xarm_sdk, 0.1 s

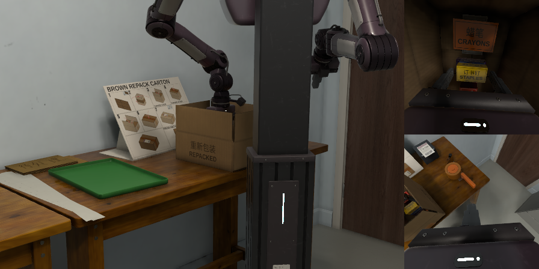R 397 -234 283, 62 -1 -79, 6 -100 6, 0. L 445 95 82, 0 0 -100, -69 72 0, 85. Base. Camera -1512 312 520, 97 -7 -21, -8 -100 0
right.set_servo_cartesian([396.8, -234.2, 283.4, 175.8, -38.1, 6.0])
right.set_gripper_position(0)
left.set_servo_cartesian([444.7, 95.1, 82.0, 179.9, -0.2, -136.3])
left.set_gripper_position(659)
base.move(0.0, 0.0, 0.0)

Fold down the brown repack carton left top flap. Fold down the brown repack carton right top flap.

right.set_servo_cartesian([396.8, -234.2, 283.4, 175.6, -38.0, 6.1])
left.set_servo_cartesian([445.4, 95.5, 95.3, 179.9, -0.2, -136.3])
base.move(0.0, -0.1, 0.0)
